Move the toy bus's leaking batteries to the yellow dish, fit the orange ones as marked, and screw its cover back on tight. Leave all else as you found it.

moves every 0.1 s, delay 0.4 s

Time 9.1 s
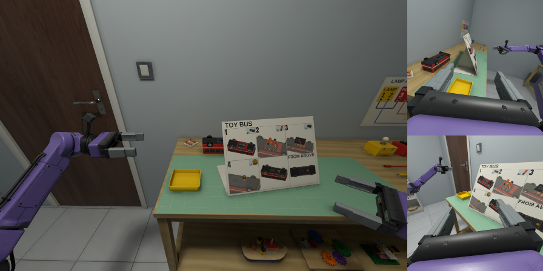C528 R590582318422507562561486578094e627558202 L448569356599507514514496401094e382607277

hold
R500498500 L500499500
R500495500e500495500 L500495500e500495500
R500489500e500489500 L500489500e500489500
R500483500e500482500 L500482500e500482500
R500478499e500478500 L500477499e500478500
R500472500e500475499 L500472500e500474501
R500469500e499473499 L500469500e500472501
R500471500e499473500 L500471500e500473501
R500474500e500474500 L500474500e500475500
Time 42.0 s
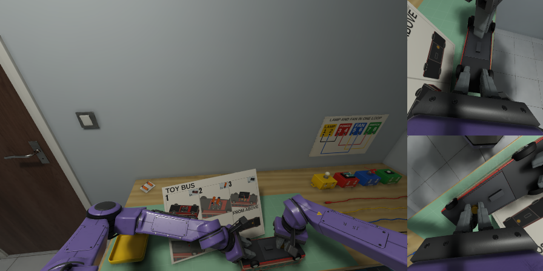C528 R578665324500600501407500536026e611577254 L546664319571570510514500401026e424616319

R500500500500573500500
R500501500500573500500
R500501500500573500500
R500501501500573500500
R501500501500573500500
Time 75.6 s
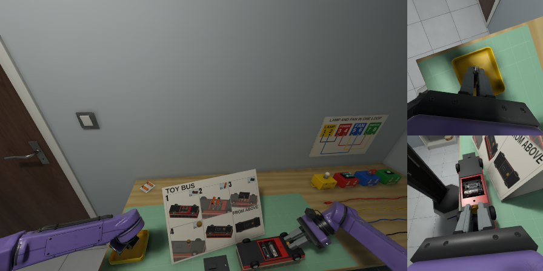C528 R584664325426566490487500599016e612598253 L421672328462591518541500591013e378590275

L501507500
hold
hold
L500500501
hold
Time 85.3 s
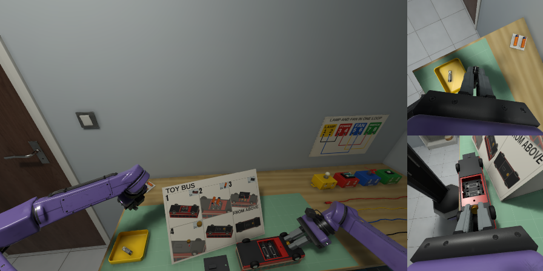C528 R584664325426566490486500599016e612598253 L424649347464591520548500588013e381588283

L502529495
L501516500
hold
hold
hold
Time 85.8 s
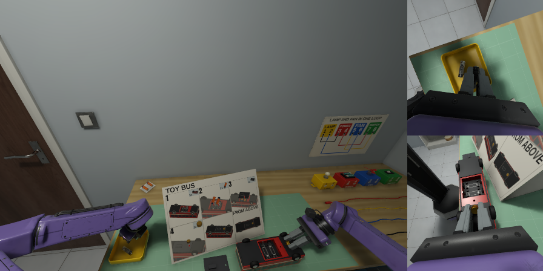C528 R584664325426566490487500599016e612598253 L427670334461591517541500591013e381589284

L500511499500499500500
L500521498
L500527498
L501524499500500500510
L501516500500500500506
hold
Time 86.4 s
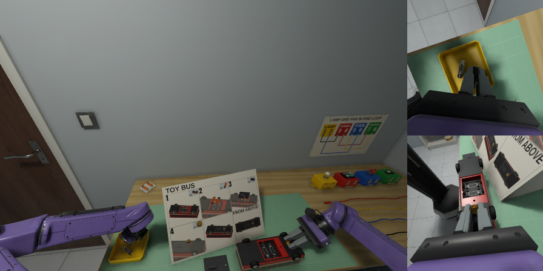C528 R584664325426566490487500599016e612598253 L427674334461591517541500591013e382590286

hold
hold
hold
L500491501
L500481503501501499500
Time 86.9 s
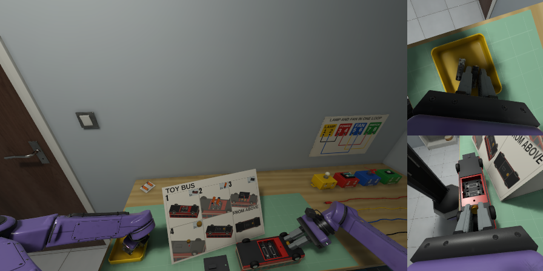C528 R584664325426566490487500599016e612598253 L427680334461591517541500591019e384590290

L500468514503502495500
L499462529506504490503
L497467551510506484500e490500472
L495477568512507481500
L493488578512507483500
L491493581510507487500
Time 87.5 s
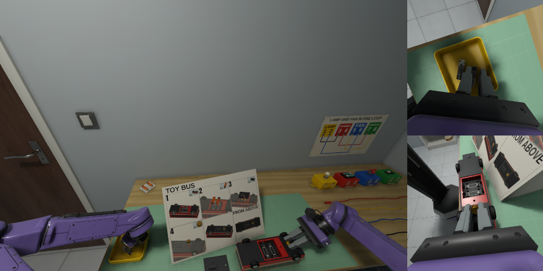C528 R584664325426566490487500599016e612598253 L427673336465591520542497591021e381590283

L489498581505506495500
L487500580500505503500
L485503579495503511500
L485505575492501517500
L486507567491499519500
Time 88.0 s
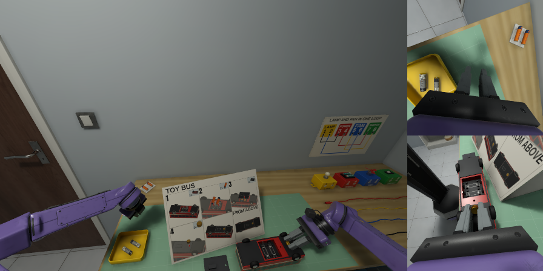C528 R584664325426566490487500599016e612598253 L424665366489593536547473584022e382590285

Re500502500 L489508556491499518500e562502557
L492510538494499513500
L497512522496499508500
L499509510
hold
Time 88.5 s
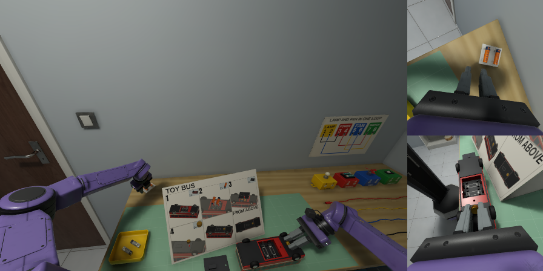C528 R583664325426566490487500599016e612598253 L416667401471592526553493584022e404586314

L500502501
hold
hold
L495507505500501500500
L490513509500502501500
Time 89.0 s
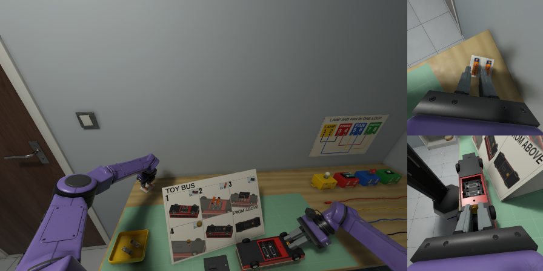C528 R584664325426566490487500599016e612598253 L415670407465591522553500585022e412588320

L488520510
L489523509500502501500
L494521506
L497517503
L500510501
hold
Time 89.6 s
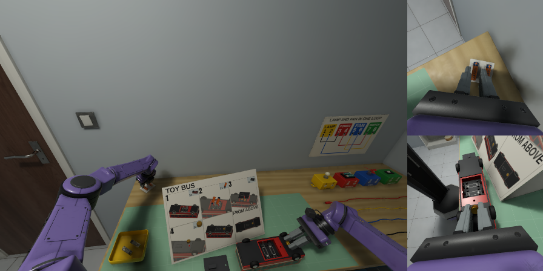C528 R584664325426566490487500599016e612598253 L412675409464591523554500584022e416592322

hold
L501501500500500500478
hold
hold
hold
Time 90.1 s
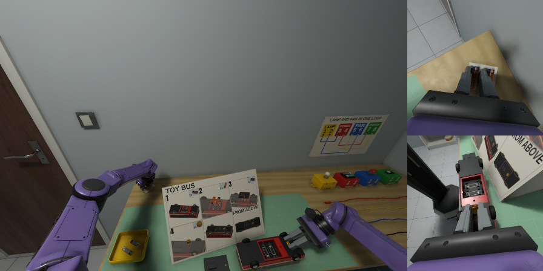C528 R584664325426566490487500599016e612598253 L410680410464590523555500584022e418595322

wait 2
L501490501
L502478501500501499500
L504458500500502496500
L509442497500505493500
L521433490500506491500
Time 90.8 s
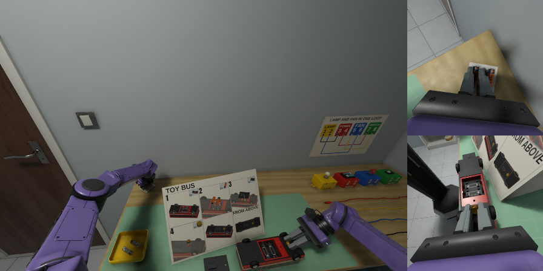C528 R584664325426566490487500599016e612598253 L411679410464590523555500584013e417594322

L534433483500508491500
L547439476501508490500
L554444472501509490500
L558447470501510490500
L559448469501511491500
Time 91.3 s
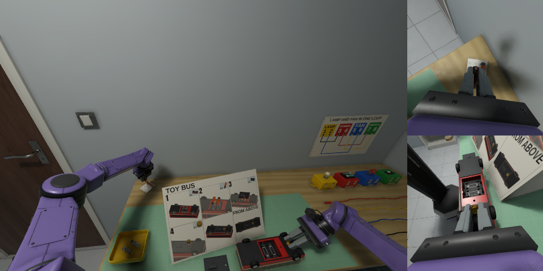C528 R584664325426566490487500599016e612598253 L417655407475593527560493579013e405583315

L560449469501511491500
L560451468502511492500
L562453468502511492500
L564457467502511494500
L567462466502511495500
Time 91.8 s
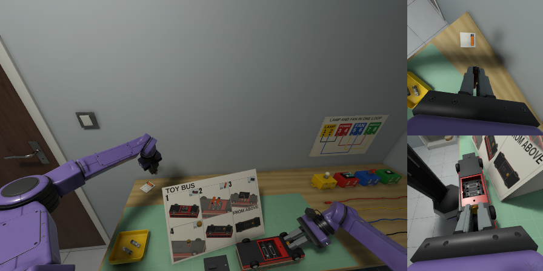C528 R584664325426566490487500599016e612598253 L441631394493594532570482569013e397578308

L570468465503511496500
L571473464503511497500e519486514
L572477463503511498500e524485517
L573485463503511499500
L574493463503510501500
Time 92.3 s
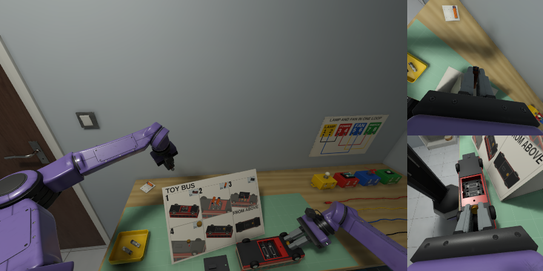C528 R584664325426566490487500599016e612598253 L472611377508593537579472554013e399573309

L573504463503510502500
L573513463503510503500
L571522463503509504500
L569529464502509505500
L566536466502508506500
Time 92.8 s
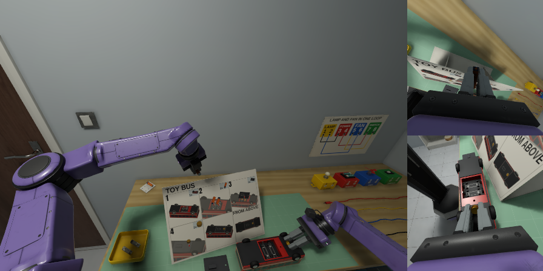C528 R584664325426566490487500599016e612598253 L504607360513591540587470539013e414565318

L563541468502508507500
L560547469502508508500
L557551470501507509500
L555555471501507509500
L554556472501506509500
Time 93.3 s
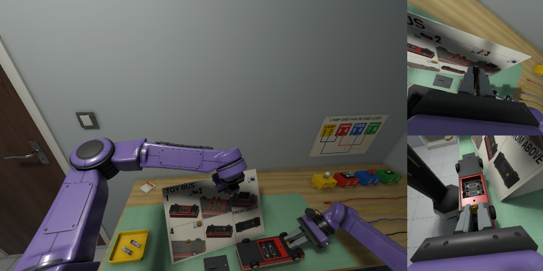C528 R584664325426566490487500599016e612598253 L533621345509590542594478527013e442562326

L554556472501506509500
L552556472500505509500
L546552475500505508500
L537547480500504506500
L524536487
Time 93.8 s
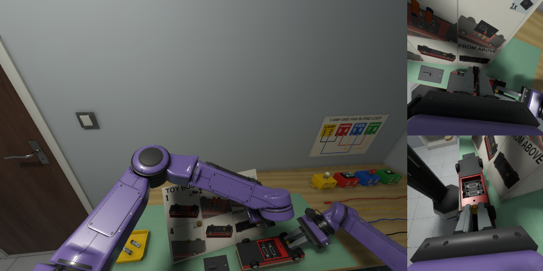C528 R584664325426566490487500599016e612598253 L554642333500590543598491519013e475570323

L513527494500501501500
L505516499
hold
hold
hold
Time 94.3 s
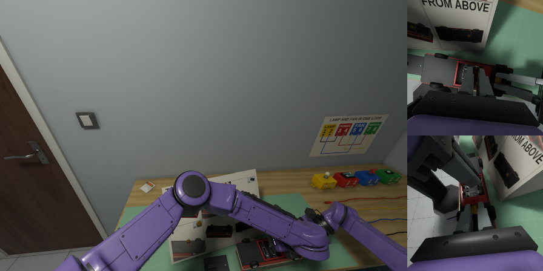C528 R583664325425566490487500599016e612598253 L569661325494590543599500514013e494582314

L500506501499500501500
L499511501
L499515501
L500515500
L501514500
L501512500
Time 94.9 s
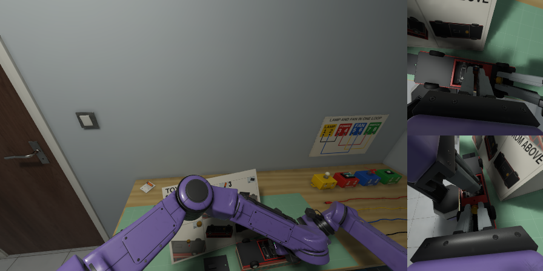C528 R584664325426566490487500599016e612598253 L569663325494590542599500514013e495584313

L501508500
L501504500499500500510
L501504500499501500504
L501503501
hold
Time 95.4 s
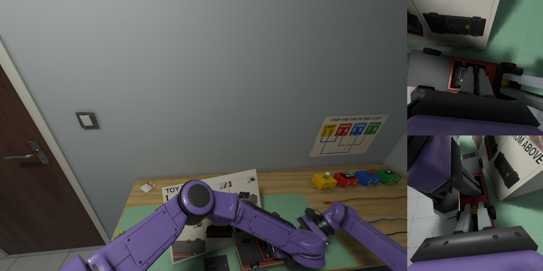C528 R584664325426566490487500599016e612598253 L569669325494590542599500514013e496588313

hold
hold
hold
L501494501
L499483502
